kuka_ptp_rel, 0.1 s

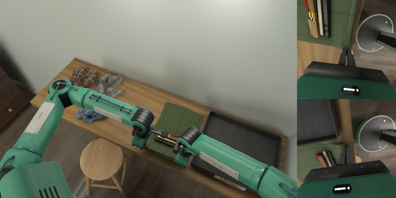R joints 116 42 -122 121 -79 69 -20, 476 -183 53, -3 0 -100, -100 -2 3, 2. L joints 86 21 -87 110 88 -93 0, 469 1 54, -3 -1 -100, -100 -1 3, 6. Torso joints 574. Base. Camera 133 -191 927, 53 26 -80, 44 -90 0

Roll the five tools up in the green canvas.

R: PTP_REL {A1 -0.24, A2 -0.43, A3 0.71, A4 -2.35, A5 2.74, A6 1.65, A7 -2.36}
R: GRIP(2.0)
L: PTP_REL {A1 0.21, A2 -0.35, A3 0.66, A4 -2.27, A5 1.94, A6 -0.89, A7 -1.74}
L: GRIP(3.7)
